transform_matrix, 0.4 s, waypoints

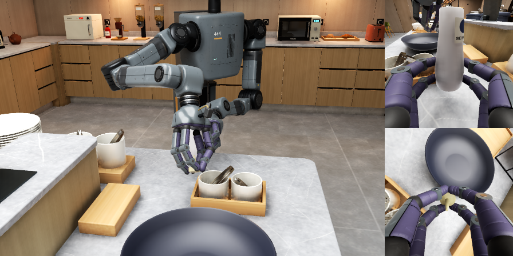R 718 -586 193, 50 -27 -82, 0 -95 31, 0, tips 23 -8 175, 22 8 173, -22 9 176, -22 -12 173. L 475 -409 133, 52 -82 -23, -85 -53 0, 50, tips 22 36 175, 22 -33 175, -22 -37 175, -22 38 175. Camera 1478 -1106 666, -77 52 -36, 57 82 -2
right matrix: 0.868 0.005 0.497 0.718 0.160 -0.949 -0.271 -0.586 0.471 0.315 -0.824 0.193; gripper: 0.000; thumb: 0.023 -0.008 0.175; index: 0.022 0.008 0.173; middle: -0.022 0.009 0.176; ring: -0.022 -0.012 0.173
left matrix: 0.123 -0.845 0.520 0.475 -0.195 -0.534 -0.823 -0.409 0.973 -0.001 -0.231 0.133; gripper: 0.050; thumb: 0.022 0.036 0.175; index: 0.022 -0.033 0.175; middle: -0.022 -0.037 0.175; ring: -0.022 0.038 0.175

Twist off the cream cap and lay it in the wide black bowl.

right matrix: 0.741 -0.429 0.517 0.818 -0.319 -0.902 -0.292 -0.655 0.591 0.051 -0.805 0.117; thumb: 0.014 -0.009 0.175; index: 0.021 -0.002 0.168; middle: -0.022 0.004 0.174; ring: -0.022 0.001 0.168
left matrix: 0.122 -0.846 0.519 0.475 -0.195 -0.533 -0.823 -0.409 0.973 0.000 -0.230 0.132; gripper: 0.035; thumb: 0.022 0.009 0.166; index: 0.022 0.001 0.163; middle: -0.022 0.003 0.160; ring: -0.022 -0.004 0.159
